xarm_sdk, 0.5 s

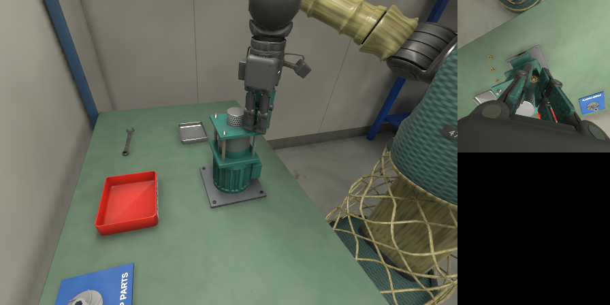R 610 -213 984, 0 0 -100, 76 65 0, 16. Camera 869 151 1234, -37 -70 -61, -90 43 5
arm.set_servo_cartesian([610.2, -213.5, 983.8, -179.9, -0.2, 130.8])
arm.set_gripper_position(122)

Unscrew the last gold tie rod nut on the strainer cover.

arm.set_servo_cartesian([609.6, -213.6, 984.7, -179.9, -0.2, 114.7])
